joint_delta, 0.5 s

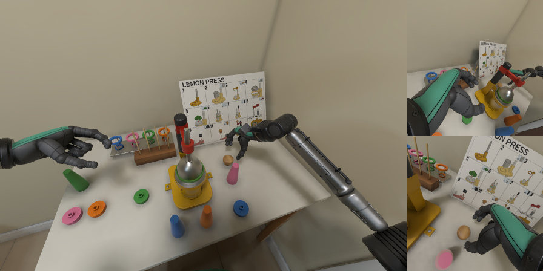R joints 30 39 -23 110 47 -72 23, 527 -162 85, -7 23 -97, 97 24 -1, 61, tips 15 9 125, 23 85 125, 6 85 125, -10 40 66, -21 39 59. L joints 103 104 -103 127 135 -36 10, 407 229 239, -9 -83 -55, -100 10 2, 50, tips 15 -14 124, 24 -79 125, 6 -79 125, -10 -40 66, -21 -39 59. Torso joints 226. Base. Camera 151 -7 522, 73 -7 -68, -8 -100 1

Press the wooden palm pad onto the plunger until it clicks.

R481489486486478530497501t500500500i500500500m500500500r500500500l501500499 L500499501500499499500499t500499500i500500500m500500500r500500499l500499500 B500500500
